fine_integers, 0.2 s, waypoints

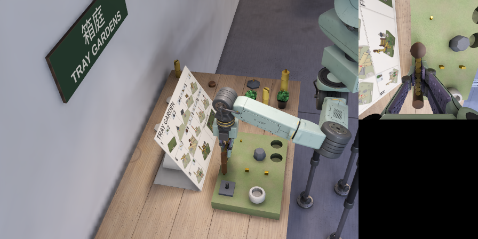R 706 53 974, 0 0 -100, -82 57 0, 10. Base. Camera 1095 949 2091, -18 -70 -69, -94 33 -10
70606,5349,97417,14606,-27795,-74,1013,0,0,0

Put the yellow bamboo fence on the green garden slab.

70731,5372,97114,14483,-27859,-75,0,4,3,0
